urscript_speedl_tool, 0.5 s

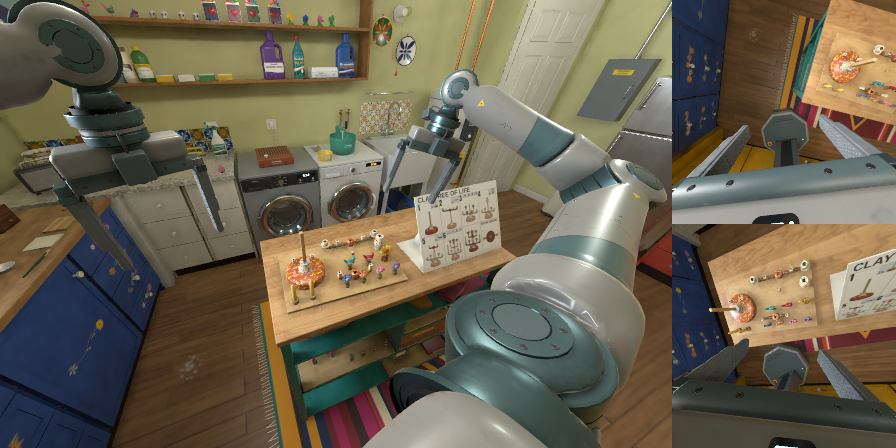R 208 303 563, -26 97 -5, 97 26 -2, 128. L -274 248 293, 0 100 0, 73 0 68, 128. Camera 678, 0 59 81, 100 0 0

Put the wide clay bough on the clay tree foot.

speedl(in_tool([0.060, -0.027, 0.012, 0.04, 0.00, 0.38]), a=5) # right
rq_move(0) # right
speedl(in_tool([0.000, 0.000, 0.000, 0.00, 0.00, 0.00]), a=5) # left
rq_move(0) # left
